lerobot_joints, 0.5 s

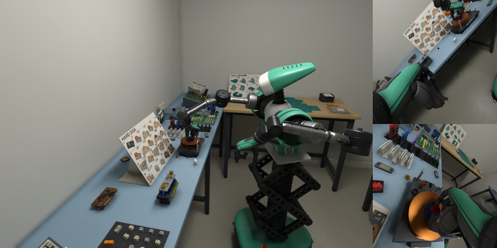R joints 109 6 -113 53 103 -115 164, 553 -121 91, 0 0 -100, -55 -84 0, 12, tips 17 28 107, 17 65 108, 6 44 63, -10 43 56, -22 42 51. L joints 81 121 -55 125 123 -67 -23, 331 399 221, -1 0 -100, -86 50 1, 38, tips 15 -10 125, 15 -83 126, 6 -43 74, -10 -40 66, -22 -39 59. Torso joints 234. Base. Camera 591 1297 762, -1 -93 -37, -100 2 -2
{"right_j1.pos": 108.6, "right_j2.pos": 5.7, "right_j3.pos": -113.4, "right_j4.pos": 52.5, "right_j5.pos": 102.7, "right_j6.pos": -115.4, "right_j7.pos": 164.3, "right_grip.pos": 13, "right_thumb_x.pos": 17.0, "right_thumb_y.pos": 27.8, "right_thumb_z.pos": 106.6, "right_index_x.pos": 17.4, "right_index_y.pos": 65.1, "right_index_z.pos": 108.0, "right_middle_x.pos": 6.5, "right_middle_y.pos": 44.5, "right_middle_z.pos": 62.8, "right_ring_x.pos": -9.9, "right_ring_y.pos": 43.1, "right_ring_z.pos": 55.8, "right_little_x.pos": -21.7, "right_little_y.pos": 41.6, "right_little_z.pos": 50.6, "left_j1.pos": 80.8, "left_j2.pos": 121.2, "left_j3.pos": -55.2, "left_j4.pos": 125.2, "left_j5.pos": 122.9, "left_j6.pos": -67.1, "left_j7.pos": -23.3, "left_grip.pos": 40, "left_thumb_x.pos": 14.9, "left_thumb_y.pos": -10.1, "left_thumb_z.pos": 124.8, "left_index_x.pos": 14.7, "left_index_y.pos": -83.4, "left_index_z.pos": 125.8, "left_middle_x.pos": 6.3, "left_middle_y.pos": -43.5, "left_middle_z.pos": 74.2, "left_ring_x.pos": -10.0, "left_ring_y.pos": -40.0, "left_ring_z.pos": 65.8, "left_little_x.pos": -21.6, "left_little_y.pos": -39.3, "left_little_z.pos": 59.5, "t1.pos": 233.6, "forward.pos": 0.0, "left.pos": 0.0, "turn_left.pos": 0.0}

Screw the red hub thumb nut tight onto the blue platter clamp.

{"right_j1.pos": 113.1, "right_j2.pos": 10.6, "right_j3.pos": -115.2, "right_j4.pos": 68.0, "right_j5.pos": 94.8, "right_j6.pos": -108.5, "right_j7.pos": 150.3, "right_grip.pos": 15, "right_thumb_x.pos": 17.0, "right_thumb_y.pos": 26.8, "right_thumb_z.pos": 106.5, "right_index_x.pos": 17.4, "right_index_y.pos": 66.2, "right_index_z.pos": 108.0, "right_middle_x.pos": 6.5, "right_middle_y.pos": 44.0, "right_middle_z.pos": 63.5, "right_ring_x.pos": -10.1, "right_ring_y.pos": 43.4, "right_ring_z.pos": 55.6, "right_little_x.pos": -21.2, "right_little_y.pos": 41.1, "right_little_z.pos": 51.5, "left_j1.pos": 80.8, "left_j2.pos": 121.2, "left_j3.pos": -55.2, "left_j4.pos": 125.2, "left_j5.pos": 122.9, "left_j6.pos": -67.2, "left_j7.pos": -23.2, "left_grip.pos": 40, "left_thumb_x.pos": 14.9, "left_thumb_y.pos": -10.2, "left_thumb_z.pos": 124.8, "left_index_x.pos": 14.7, "left_index_y.pos": -83.8, "left_index_z.pos": 125.8, "left_middle_x.pos": 6.3, "left_middle_y.pos": -43.5, "left_middle_z.pos": 73.8, "left_ring_x.pos": -10.1, "left_ring_y.pos": -40.2, "left_ring_z.pos": 65.8, "left_little_x.pos": -21.4, "left_little_y.pos": -39.3, "left_little_z.pos": 59.5, "t1.pos": 233.5, "forward.pos": 0.0, "left.pos": -0.1, "turn_left.pos": 0.0}
